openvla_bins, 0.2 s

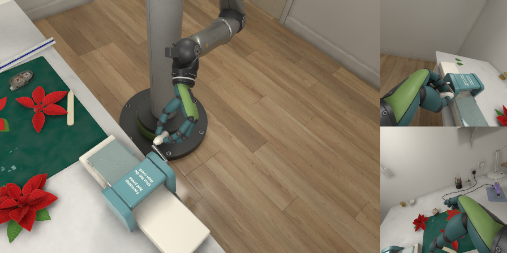R -407 -333 634, 21 97 10, -97 22 -12, 96, tips 15 -12 123, 21 106 124, 4 106 125, -13 107 122, -28 104 102. L -65 21 734, -64 75 12, -71 -65 26, 14, tips 16 -32 124, 21 -60 125, 4 -62 125, -13 -58 122, -28 -59 109. Camera 1494, 8 -56 -82

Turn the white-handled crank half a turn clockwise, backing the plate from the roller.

128 128 128 128 128 128 255 128 128 128 128 128 128 128 128 128 128 128 128 128 128 128 124 134 141 109 145 117 34 129 127 128 128 128 128 128 128 128 128 128 128 128 128 128
